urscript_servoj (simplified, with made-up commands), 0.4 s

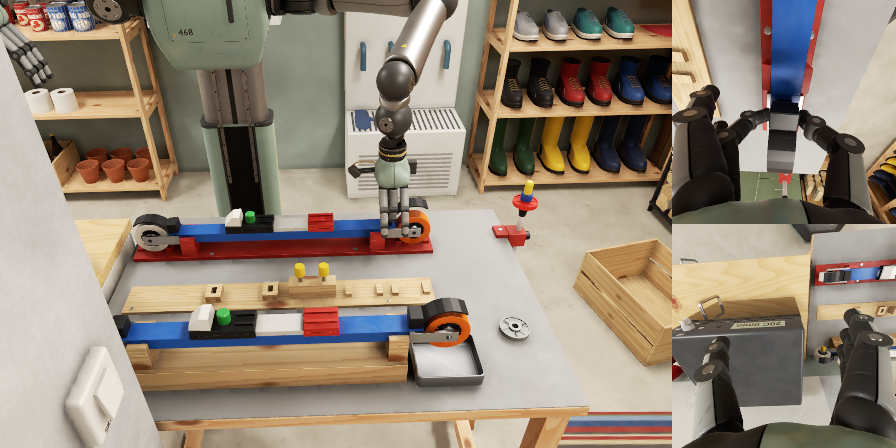R joints -24 145 35 99 -77 47 44, 503 -318 450, 0 0 -100, 0 100 0, 126, tips 0 -75 145, 23 74 147, 0 74 147, -23 74 147. L joints 97 65 -116 98 -71 -1 123, 485 425 100, -1 2 -100, -100 1 1, 24, tips 0 22 143, 23 -78 145, 0 -20 145, -23 -77 145. Torso joints 834. Base. Camera 1441 266 768, -81 3 -59, 4 100 -2
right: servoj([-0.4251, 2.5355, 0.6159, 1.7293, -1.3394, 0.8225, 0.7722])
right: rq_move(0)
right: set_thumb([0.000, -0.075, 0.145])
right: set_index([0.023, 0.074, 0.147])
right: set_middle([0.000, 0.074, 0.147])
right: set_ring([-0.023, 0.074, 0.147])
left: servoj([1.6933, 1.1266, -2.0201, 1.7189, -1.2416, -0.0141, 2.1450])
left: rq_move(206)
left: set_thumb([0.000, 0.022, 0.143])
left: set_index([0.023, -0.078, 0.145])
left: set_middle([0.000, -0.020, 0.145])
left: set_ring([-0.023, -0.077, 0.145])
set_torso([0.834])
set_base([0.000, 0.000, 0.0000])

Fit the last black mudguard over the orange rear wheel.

left: servoj([1.6698, 1.1232, -2.0231, 1.7090, -1.2182, -0.0244, 2.1389])
left: rq_move(236)
left: set_thumb([0.000, -0.015, 0.121])
left: set_index([0.023, -0.079, 0.145])
left: set_middle([0.000, 0.032, 0.107])
left: set_ring([-0.023, -0.077, 0.146])
set_base([0.000, 0.000, -0.0002])
